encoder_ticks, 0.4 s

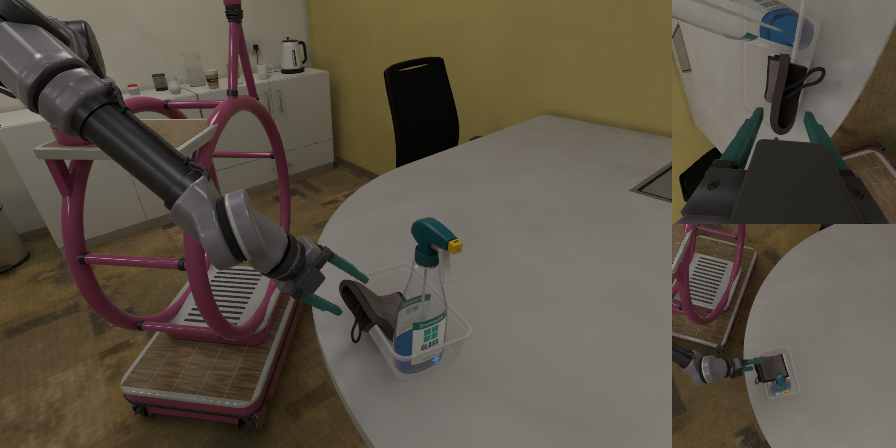R joints -32 79 38 68 -2 40 -14, 567 587 86, -40 54 -74, 44 -60 -67, 60. Camera 1045 665 515, -84 -16 -51, -16 99 -5
1689,2942,2484,2820,2024,2498,1893,60

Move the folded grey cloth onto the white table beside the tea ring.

1688,2943,2483,2819,2024,2498,1894,20
